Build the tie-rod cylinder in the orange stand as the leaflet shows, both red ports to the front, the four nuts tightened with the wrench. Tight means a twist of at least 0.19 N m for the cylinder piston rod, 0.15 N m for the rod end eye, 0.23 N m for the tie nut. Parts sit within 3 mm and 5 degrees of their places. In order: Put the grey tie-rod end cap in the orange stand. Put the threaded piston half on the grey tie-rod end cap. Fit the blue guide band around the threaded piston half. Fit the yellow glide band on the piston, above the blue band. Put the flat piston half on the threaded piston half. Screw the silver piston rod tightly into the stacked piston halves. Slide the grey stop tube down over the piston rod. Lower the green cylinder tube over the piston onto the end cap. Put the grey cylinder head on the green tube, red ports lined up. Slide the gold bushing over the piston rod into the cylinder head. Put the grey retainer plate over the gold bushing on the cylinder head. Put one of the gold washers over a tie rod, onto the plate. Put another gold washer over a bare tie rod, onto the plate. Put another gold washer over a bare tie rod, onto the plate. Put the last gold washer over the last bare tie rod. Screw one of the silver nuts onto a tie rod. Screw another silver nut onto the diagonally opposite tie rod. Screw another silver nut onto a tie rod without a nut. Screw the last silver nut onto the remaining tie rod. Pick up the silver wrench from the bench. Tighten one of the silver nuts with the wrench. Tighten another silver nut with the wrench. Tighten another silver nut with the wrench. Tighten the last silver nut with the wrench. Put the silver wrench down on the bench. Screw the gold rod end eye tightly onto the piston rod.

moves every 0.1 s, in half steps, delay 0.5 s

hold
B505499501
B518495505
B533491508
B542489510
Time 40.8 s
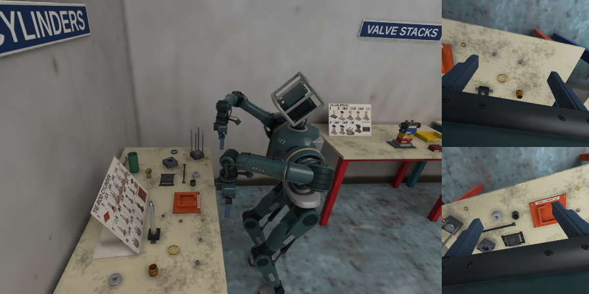C529 R506665558499600500505500400110e528623629 L512674442499600500506500400110e584617418

B540489510
B530492508
B514496504
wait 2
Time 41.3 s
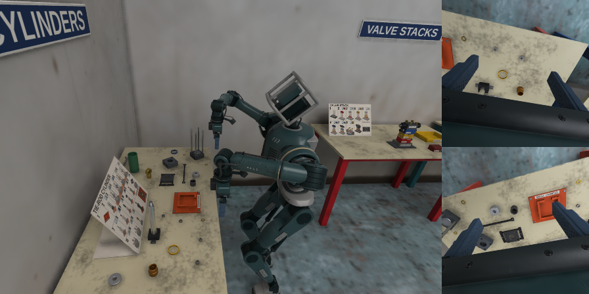C529 R497665558499600500507500400110e520623629 L504673442499600500508500400110e578617419

hold
hold
hold
hold
R493504529500516500500
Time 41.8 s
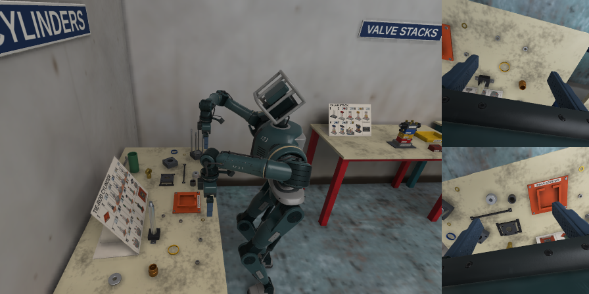C529 R486665559499600500509500400110e505623630 L496673442499600500510500400110e568617421

R484508561500534500500
R481510584500544500500
R480510593500550500500
R479510595500554500500e538514564
R478512596502554499500e541512561
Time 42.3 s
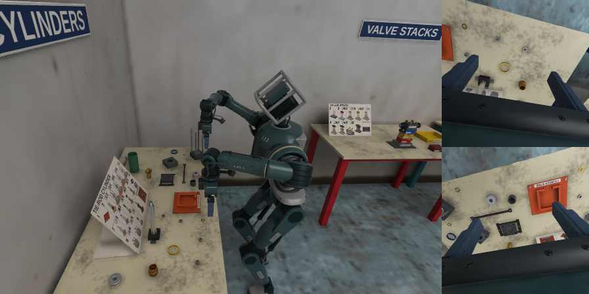C529 R485665561499600500504500400110e505623632 L496674442499600500510500400110e568617421

R478512596502552499500e541516556
R478512596500552500500e541518552
R476512597500554500500
R478510596500554500500
R478512596502552499500
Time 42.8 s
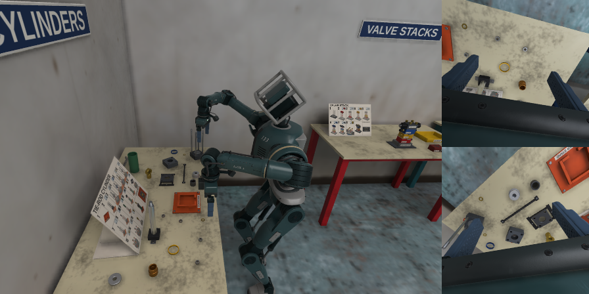C529 R480668583499600500462500407110e513627647 L495674442499600500510500400110e568617421

R478512596502552499500
R478512596503554501500
R478512596501554502500
R477512594500552500500e525510518
R477516594502552499500e521506513
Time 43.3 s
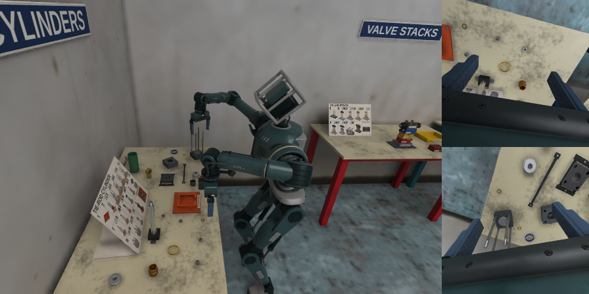C529 R473671612500600500419500442110e526633663 L495674442499600500510500400110e568617421

R477522590503552501500
R481530579501548502500
R488538553501532502500
R494542522500516500500
R498528505
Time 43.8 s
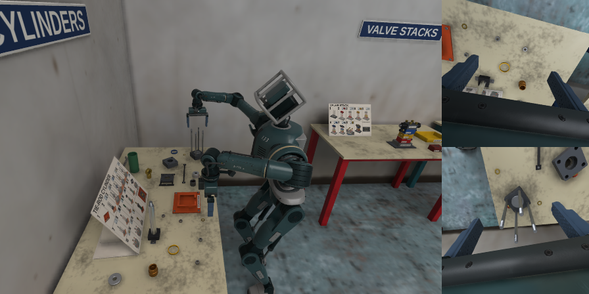C529 R466675639500600500401500489110e533637669 L495674442499600500510500400110e568617421

hold
hold
hold
hold
R509514496
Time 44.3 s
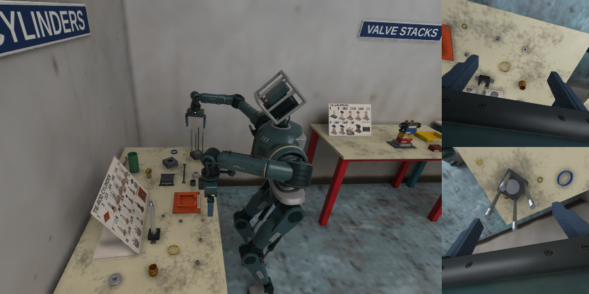C529 R463684651500600499401500516110e535641670 L495674442499600500510500400110e568617421

R518534492500502500500
R516556496
R506566500
R500558500
R499542498
R500522500
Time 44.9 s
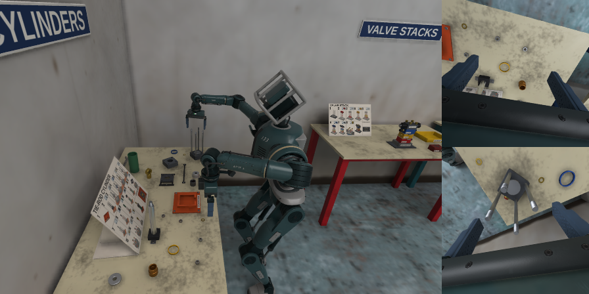C529 R465688650500600500401500516110e536642672 L495674442499600500510500400110e568617421

hold
hold
hold
R500500500500500500491
hold
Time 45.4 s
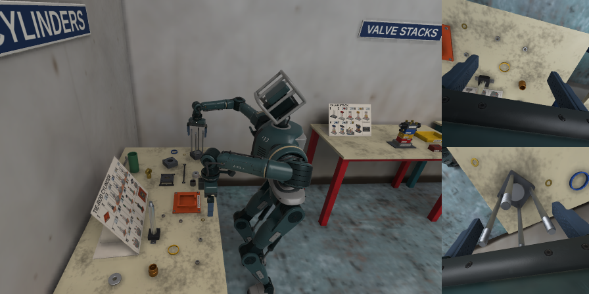C529 R466701650500600500401500516110e537646672 L495674442499600500510500400110e568617421

hold
R500500500500500500491
hold
R500500500500500500491
hold
hold
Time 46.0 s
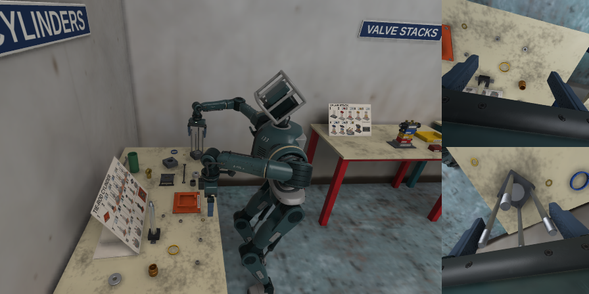C529 R466701650500600500401500516101e537646672 L495674442499600500510500400110e568617421

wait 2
R500476500
R500454494
R496436465500504500500e487472490
R495434426502508504500e476470484
R495436400500510504500e467476479
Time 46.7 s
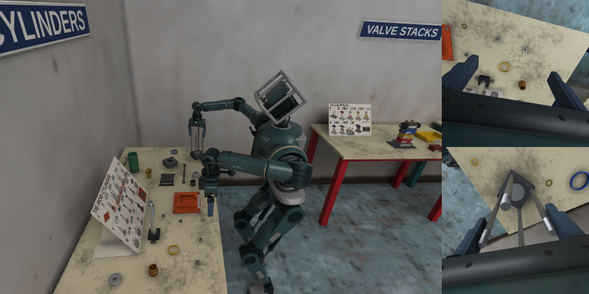C529 R466701650500600500401500516091e537646672 L495674442499600500510500400110e568617421

R494454392497512503500e461478473
R496470391498512501500e456478468
R497478390500512500500e451478462
R497478390503512501500e449478456
R497478389501512502500e449476450
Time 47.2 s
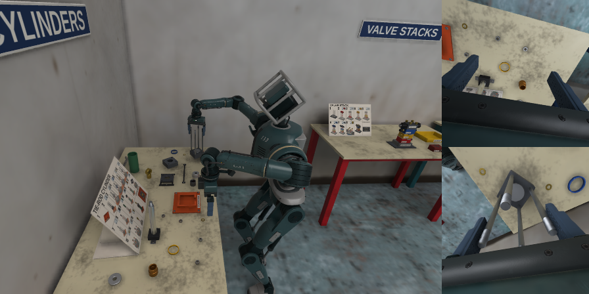C529 R465693640501600501402500521091e534643671 L495673443499600500510500400110e568617421

R497480390500512500500e449478446
R498480392500512500500e448478437
R498480392501512502500e450478432
R497478390501512502500e455478428
R497480390500512500500e457480423
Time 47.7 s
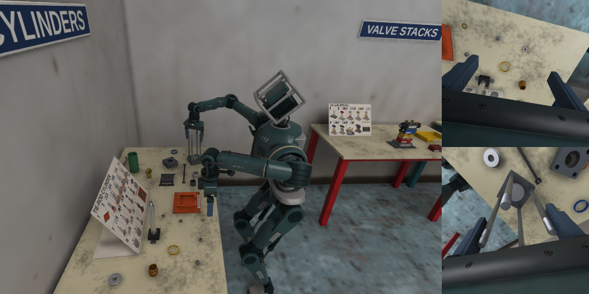C529 R464689608500600500406500534091e519637658 L495674443500600500510500400110e568617421

R498480392500512500500e460486419
R496480393501512502500e466482414
R496480393501512502500e471484410
R498480392500512500500e476490406
R498480392498512501500e481492404
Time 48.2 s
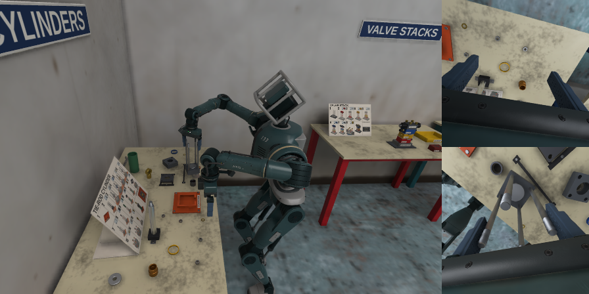C529 R463687578501600500411500545091e506632639 L495674443500600500510500400110e568617421

R498482392501512502500e489494401
R497486395501512502500e493498396
R498496403501512502500e500506402
R499506416500512500500e505512413
R501518450e504516446
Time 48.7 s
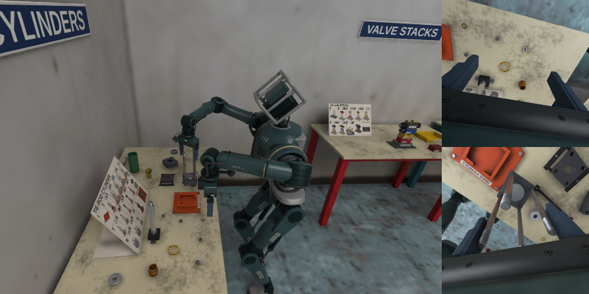C529 R462686548501600500417501555091e498631613 L495674442500600500510500400110e568617421

R501524482e500514480
R500512504e498510496
Re502496499
hold
hold
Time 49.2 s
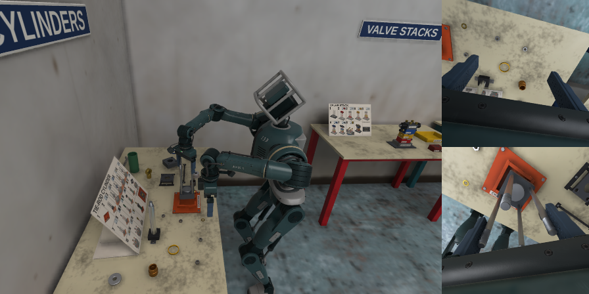C529 R461689524500600500423500564091e497633592 L495674442500600500510500400110e568617421

hold
R501486502500502500500
R501488502
R503492501500502500500
R503496501498502501500
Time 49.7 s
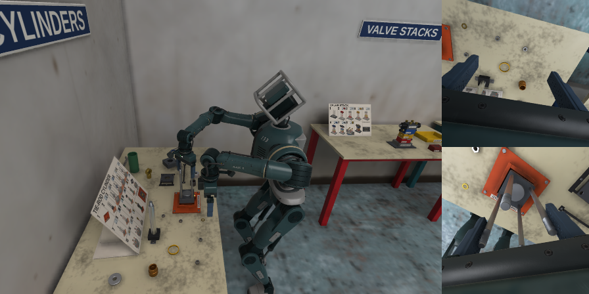C529 R461693523500600501423500563091e497635589 L495674442499600500510500400110e568617421

R503498501
R503502501
R503508501
R503508501
hold
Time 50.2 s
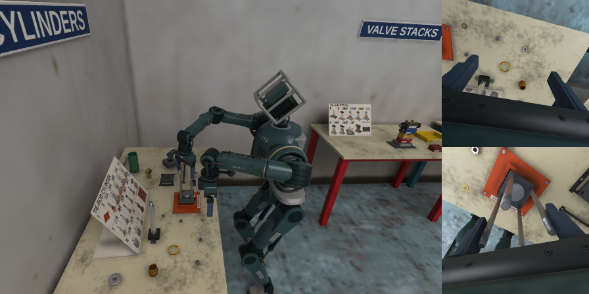C529 R461694523500600500424500565091e497636589 L495674442499600500510500400110e568617421

hold
R503502501500502500514
hold
hold
hold
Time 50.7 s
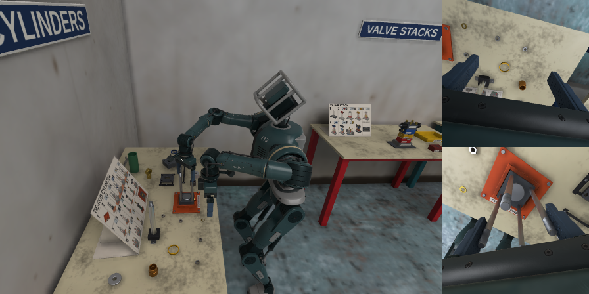C529 R461699523500600500424500565091e496638590 L495674442499600500510500400110e568617421

hold
hold
hold
hold
R500474500
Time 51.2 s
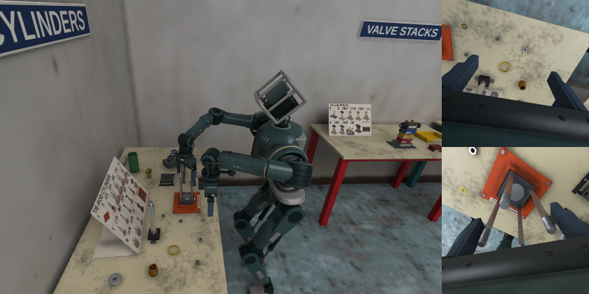C529 R461698524499600500424500566105e496638590 L495674442499600500510500400110e568617421

R500446500
R498430501
R500432504498498501500
R502444532490498508500
R506458560485500515500e506460606
R508474581479500517500
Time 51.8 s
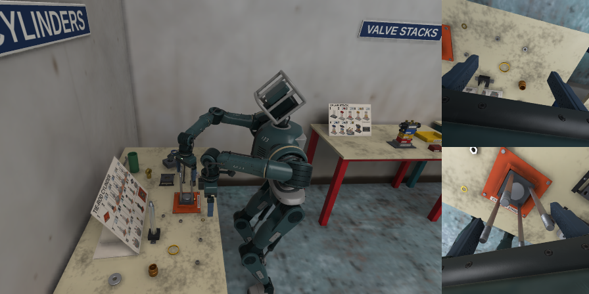C529 R461693524499600500424500566105e497636590 L495674442499600500510500400110e568617421

R511488589477500518500
R512502590477500518500
R511514589479500517500
R512528586478498516500
R511538582477498516500
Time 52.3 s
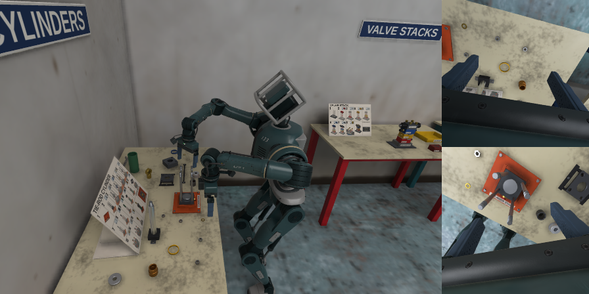C529 R462680535490599489424499565105e498627610 L495674443499600500510500400110e568617421

R510546576477500518500
R511552572479500517500
R511560567479500517500
R509564563477500518500
R507568558477498518500
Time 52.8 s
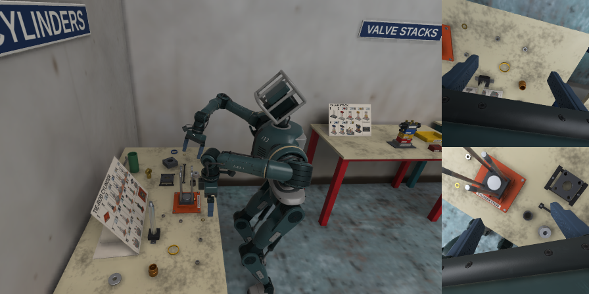C529 R465684557475592470424500564105e506631639 L495674442499600500510500400110e568617421

R505570552479498517500
R506576545479500517500e560534534
R503578538477500518500e543528521
R501578528477500518500
R503576516481500517500
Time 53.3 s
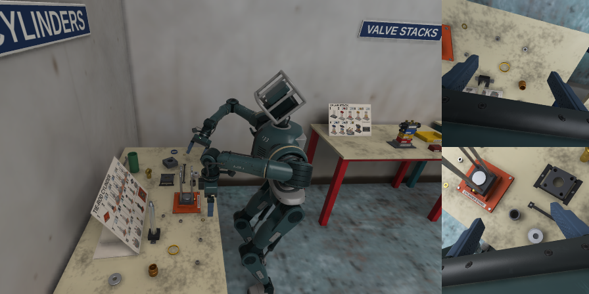C529 R467700576460577451423500564105e525646665 L495674442499600500510500400110e568617421

R502564506487500510500
R503550501493500505500
R500528500
hold
hold
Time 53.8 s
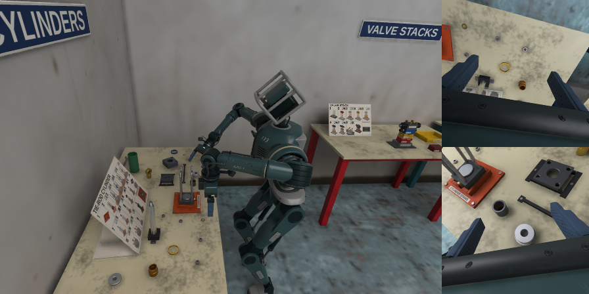C529 R468723587447556436423500564105e540660674 L495674442499600500510500400110e568618421

hold
R497518503498500501491
R496536506
R498542505497500499491
R499536503499500498491
R500520500500500500491
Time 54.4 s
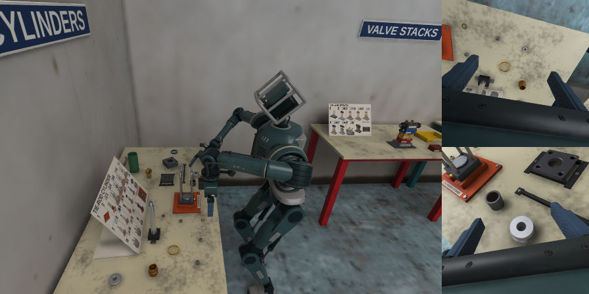C529 R468730587446553435423500563105e540665673 L495674442499600500510500400110e568617421

R500506500500500500491
R500500500500500500491
R500500500500500500491
R500500500500500500491
hold
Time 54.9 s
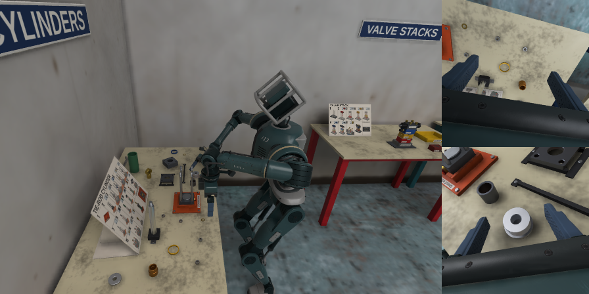C529 R467739588447553434423501563083e540671671 L495674442499600500510500400110e568617421

R500500500500500500496
hold
R500500500500500500496
hold
R500500500500500500496
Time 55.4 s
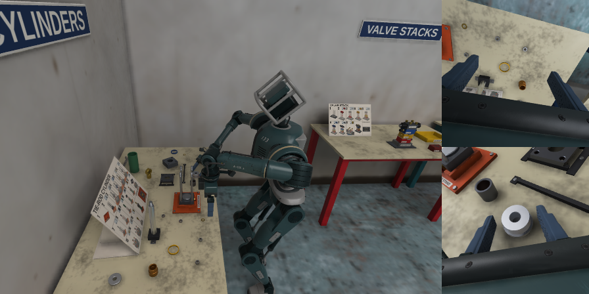C529 R467739588447553434423501563064e540671671 L495674442499600500510500400110e568617421

hold
R500500500500500500496
hold
R500500500500500500496
hold
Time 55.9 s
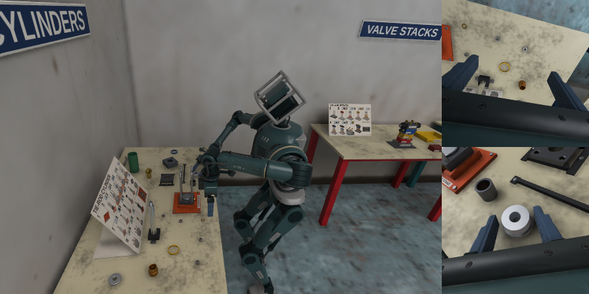C529 R467739588447553434423501563052e540671671 L495674442499600500510500400110e568617421

R500500500500500500496
hold
hold
R500500500500500500496
hold
